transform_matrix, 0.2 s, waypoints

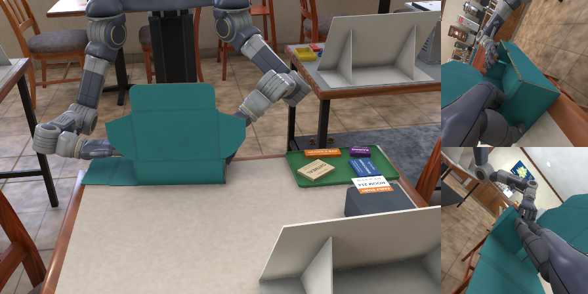R 505 -143 754, 15 55 -82, 4 83 56, 29, tips 55 104 74, 27 142 98, 4 153 102, -17 145 98, -40 122 86. L 551 116 791, 37 -16 -91, 18 98 -10, 4, tips 16 -33 123, 21 -52 125, 1 -52 127, -13 -53 122, -27 -78 109. Base. Camera 1588 31 1428, -86 7 -50, 10 99 -4
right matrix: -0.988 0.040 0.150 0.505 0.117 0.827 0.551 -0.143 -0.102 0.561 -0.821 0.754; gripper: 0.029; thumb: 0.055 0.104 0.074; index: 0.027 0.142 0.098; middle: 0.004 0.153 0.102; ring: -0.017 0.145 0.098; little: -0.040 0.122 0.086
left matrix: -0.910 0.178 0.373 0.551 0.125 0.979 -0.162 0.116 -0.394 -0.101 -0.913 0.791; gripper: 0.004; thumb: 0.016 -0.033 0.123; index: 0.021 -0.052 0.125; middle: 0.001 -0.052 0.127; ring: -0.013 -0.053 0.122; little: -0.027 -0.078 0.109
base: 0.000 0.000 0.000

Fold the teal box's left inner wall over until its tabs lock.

right matrix: -0.990 0.026 0.137 0.503 0.094 0.854 0.512 -0.140 -0.104 0.520 -0.848 0.739; gripper: 0.014; index: 0.038 0.130 0.109; middle: 0.004 0.154 0.101; ring: -0.018 0.145 0.098; little: -0.041 0.119 0.090
left matrix: -0.836 0.184 0.517 0.552 0.109 0.979 -0.172 0.119 -0.538 -0.087 -0.838 0.787; gripper: 0.000; thumb: 0.015 -0.043 0.121; index: 0.020 -0.043 0.122; middle: 0.005 -0.040 0.120; ring: -0.012 -0.049 0.120
